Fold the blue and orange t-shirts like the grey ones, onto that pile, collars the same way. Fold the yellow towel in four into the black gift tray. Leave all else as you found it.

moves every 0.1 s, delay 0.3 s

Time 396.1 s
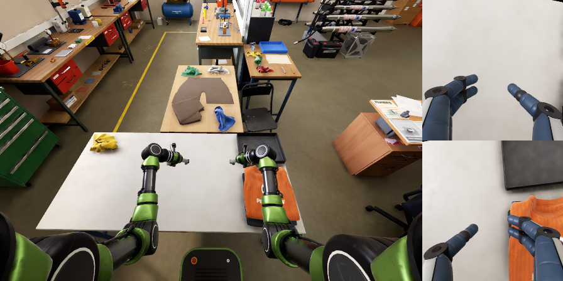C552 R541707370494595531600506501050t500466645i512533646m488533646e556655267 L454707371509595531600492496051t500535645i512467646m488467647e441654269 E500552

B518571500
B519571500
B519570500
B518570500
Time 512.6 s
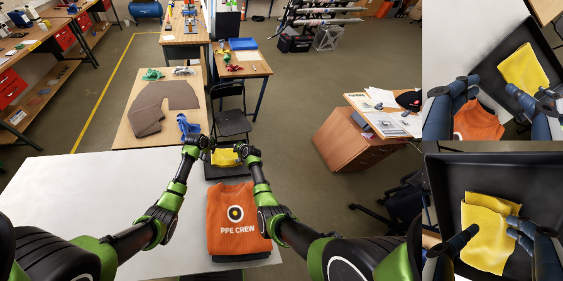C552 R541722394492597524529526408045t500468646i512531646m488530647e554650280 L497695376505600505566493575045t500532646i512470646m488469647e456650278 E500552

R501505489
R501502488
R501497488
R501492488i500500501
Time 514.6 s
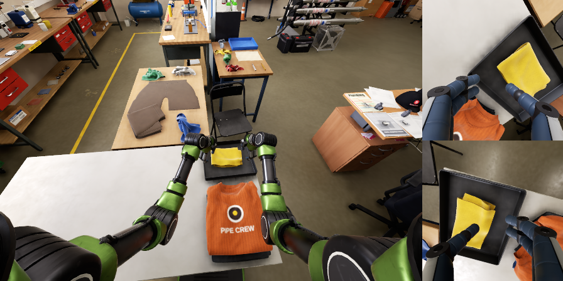C552 R551696382497600508543509410045t500468646i512530647m488530646e556652276 L497695376505600505566493575045t500532646i512470646m488469647e456650278 E500552

R505481487502489498500t500477500i500524500m500524500 L478482488503506502500t500523500i500476501m500477500
R505480486502487498500t500474500i500527500m500527500 L476481486502507502500t500526499i500473500m500474499
R505480486502487498500t500473500i500526500m500527500 L475480487502506502500t500527500i500475500m500475500
R506479487503487498500t500480499i500520499m500520499 L475480487502507502500t500520499i500480499m500479499
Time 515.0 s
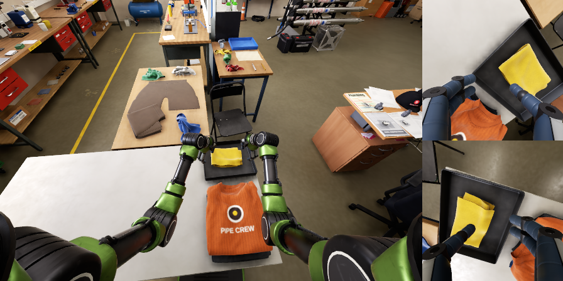C552 R552693381497600509548509413066t500458646i512541647m488541647e557652275 L494693375504600506568493573066t500542646i512459647m488459647e455651277 E500552

R506480487503487498500 L475481488503507502500t500512499
R507480487502487498500 L476481487503507502500
R506480486502487498500 L476481487503506503500
R506479486502487498500m500501500 L476480487502506503500
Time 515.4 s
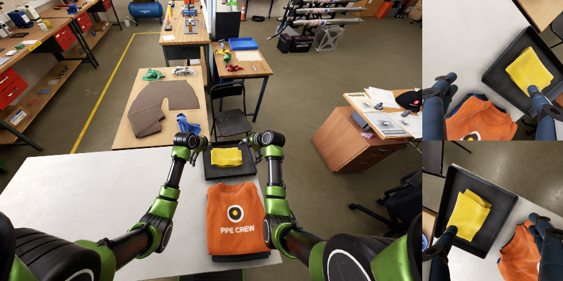C552 R554687377498599512560511421126t500427646i512572647m488572647e558653273 L486686371502600509574492567126t500573646i512429647m488429647e452653273 E500552

R506479486502487498500 L475481487502506502500
R506479486502487498500 L475481487502507502500
R506480486502487498500 L475481487502507502500
R507480486502487498500 L476480487502507503500
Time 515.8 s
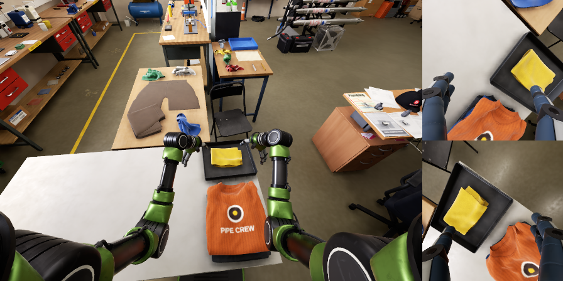C552 R556680372498599514572511431126t500425645i512574646m488574646e559654271 L478680367500599513579492561126t500576645i512426647m488426646e449654269 E500552

R506480486502487498500 L476481486502507502500
R506481487502487498500 L477482487502506502500
R504486491 L483487490502504502500
R502492495
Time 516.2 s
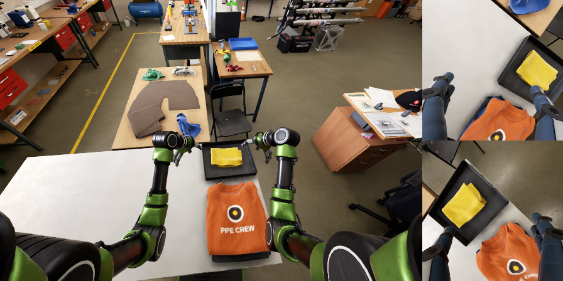C552 R558674368498599516582511443126t500425645i512574646m488574646e560654270 L470674363499599515584492554126t500576645i512426647m488426646e447655267 E500552

hold
R500499499500499500500
R500499499 L500499499
hold
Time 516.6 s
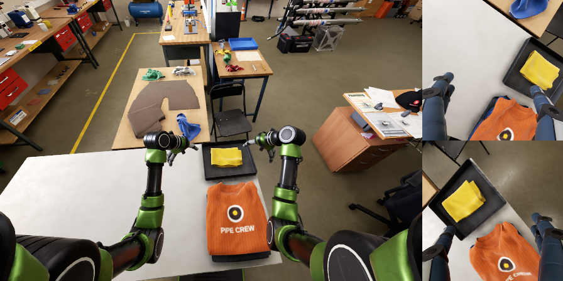C552 R560670366498598517587510451126t500425645i512574646m488574646e561654271 L465670361498598518586493550126t500576645i512426647m488426646e446655265 E500552

hold
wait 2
B495500500
B486499500
B476497501
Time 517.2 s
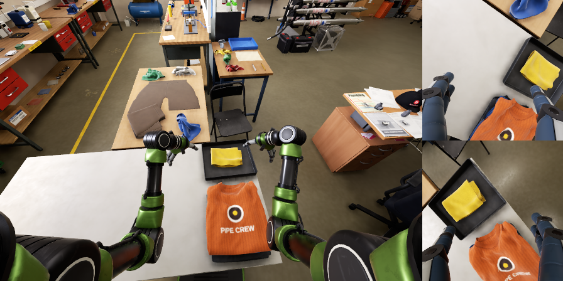C552 R560670366498598517587510452126t500425645i512574646m488574646e561654271 L465670360498598517586493550126t500576645i512426647m488426646e446655265 E500552

B467496501
B459496501
B451495501
B444494501
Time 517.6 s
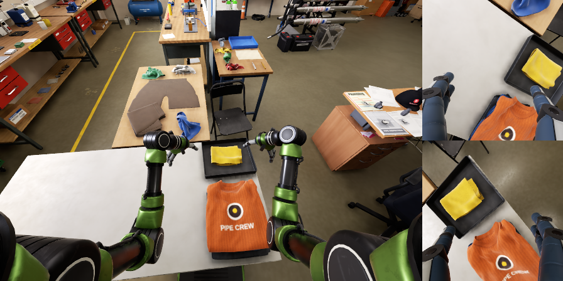C552 R560670364498599517587510452126t500425645i512574646m488574646e561654268 L465670359498599517586493550126t500576645i512426647m488426646e446655262 E500552

B439494501
B436494501
B434493502
B432492502
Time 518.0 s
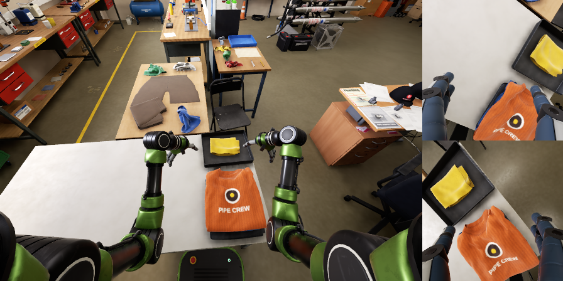C552 R560670365498598517587510452126t500425645i512574646m488574646e561654270 L465670360498598517586493550126t500576645i512426647m488426646e446655264 E500552

B432493502
B434493501
B438493501
B442494501
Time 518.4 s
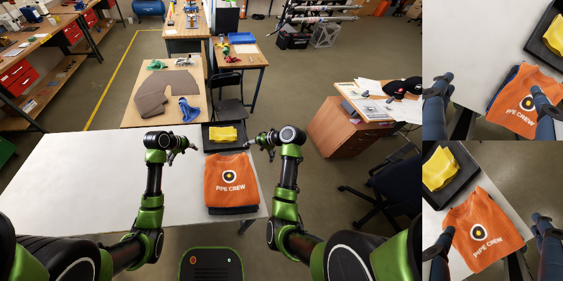C552 R560670365498598517587510452126t500425645i512574646m488574646e561654270 L465670360498598517586493550126t500576645i512426647m488426646e446655265 E500552

B448495501
B455495501
B463496501
B472497501
